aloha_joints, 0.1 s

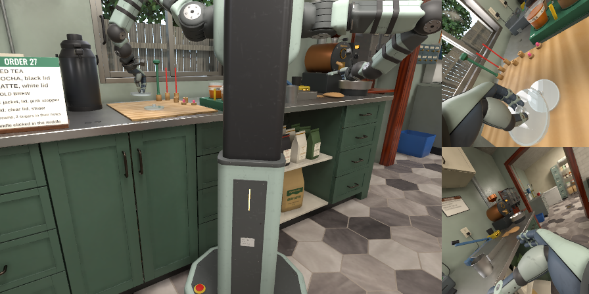R joints 80 108 49 130 -40 11 -32, 416 -377 1092, 76 62 -18, 64 -77 0, 81, tips 13 -16 101, 18 94 102, 3 95 103, -11 95 99. L joints 150 43 -73 113 -54 -6 -69, 283 526 1013, 0 0 -100, -100 8 0, 10, tips 13 -26 104, 20 -49 106, 5 -50 105, -8 -35 48. Torso joints 839. Base. Camera -902 2 1131, 95 12 -30, 12 -99 1
[2.625, 0.754, -1.266, 1.976, -0.944, -0.100, -1.196, 0.13, 0.013, -0.026, 0.104, 0.020, -0.049, 0.106, 0.005, -0.050, 0.105, -0.008, -0.035, 0.048, 1.398, 1.882, 0.864, 2.276, -0.704, 0.194, -0.567, 1.00, 0.013, -0.016, 0.101, 0.018, 0.094, 0.102, 0.003, 0.095, 0.103, -0.011, 0.095, 0.099, 0.839, 0.000, 0.000, 0.000]

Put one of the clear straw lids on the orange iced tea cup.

[2.635, 0.615, -1.165, 2.105, -0.878, -0.040, -1.134, 0.00, 0.014, -0.038, 0.101, 0.019, -0.044, 0.104, 0.005, -0.045, 0.103, -0.008, -0.036, 0.047, 1.398, 1.882, 0.864, 2.276, -0.703, 0.193, -0.566, 1.00, 0.013, -0.015, 0.101, 0.018, 0.095, 0.101, 0.003, 0.095, 0.103, -0.011, 0.095, 0.099, 0.839, 0.000, 0.000, 0.000]
